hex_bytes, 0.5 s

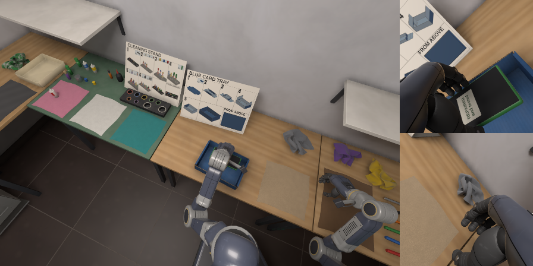R 610 831 212, 0 100 7, 1 -7 100, 39, tips 15 20 124, 21 74 126, 4 74 126, -13 75 122, -27 76 109. L 176 874 368, 1 100 3, -47 3 -88, 67, tips 15 -6 124, 21 -87 126, 3 -88 125, -13 -87 122, -28 -84 109. Base. Camera 1004, 4 86 50, 100 -5 0

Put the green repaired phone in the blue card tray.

8008008008008008009628008008008008008008008008008008008008008008007DF81CA117FE80481C75C800800800800800800800800800800800800800800800800800800
